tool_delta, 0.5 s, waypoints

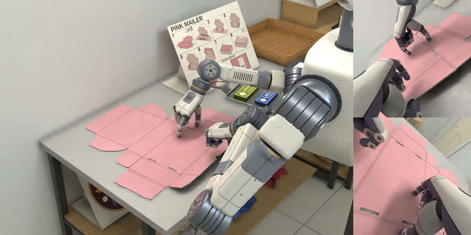R 39 951 1395, -2 100 1, -72 -1 -69, 51, tips 11 1 124, 13 91 125, 6 44 73, -10 41 65, -21 39 59. L 133 929 1247, -12 99 11, 75 16 -64, 29, tips 16 -17 107, 16 -77 108, 6 -44 75, -10 -40 66, -21 -39 60. Base. Camera 967, 0 54 84, 100 0 0

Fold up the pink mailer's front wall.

R503496526501502500501t504500501i502502501m500500499r500500499l500500500 L464508524499500500499t500500500i500500500m500500500r500500500l501500499 B500500500
